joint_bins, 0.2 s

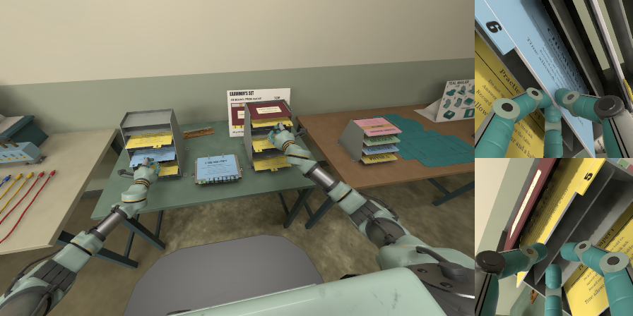R joints 31 38 -36 95 2 -44 -111, 698 -301 236, 98 0 -21, -21 0 -98, 18, tips 0 -17 146, 14 9 147, -15 8 147. L joints 28 38 -46 81 -30 -31 -82, 682 318 132, 98 0 -20, 20 1 98, 0, tips 0 9 146, 5 -4 146, -4 -4 146. Torso joints 484. Base. Head -9 47. Camera 105 -13 719, 67 -11 -73, -16 -99 0

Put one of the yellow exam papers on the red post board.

128 128 128 128 128 128 128 32 128 128 128 128 128 128 128 128 128 126 130 124 130 107 124 151 77 128 128 128 128 128 128 128 128 128 127 128 128 128 128 128
